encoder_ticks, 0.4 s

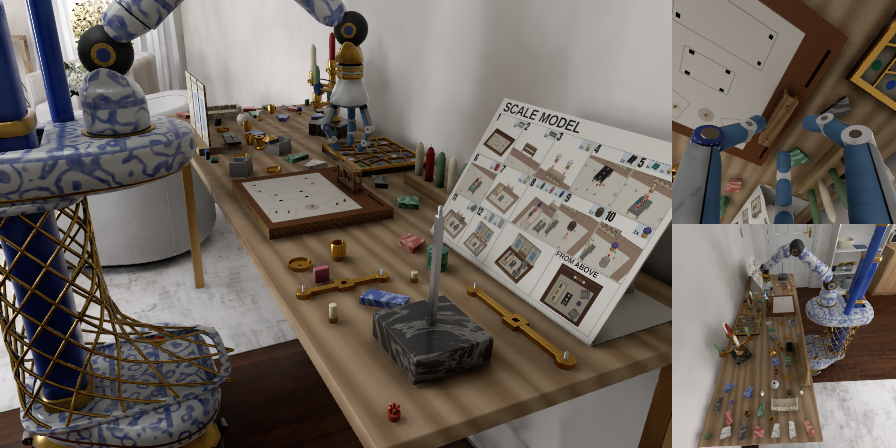R joints 8 44 -19 87 16 52 -32, 549 -187 890, -1 0 -100, 100 0 -1, 49, tips 0 -32 147, 28 16 146, -28 16 146. Torso joints 538. Base. Camera 40 -1318 1231, 35 84 -40, 92 -39 0
2144,2549,1836,3041,2234,2641,1681,49,0,-32,147,28,16,146,-28,16,146,538,0,0,2048

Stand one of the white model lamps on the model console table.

2143,2549,1836,3041,2234,2640,1682,48,0,-32,147,28,17,146,-28,17,146,538,-4,52,2048
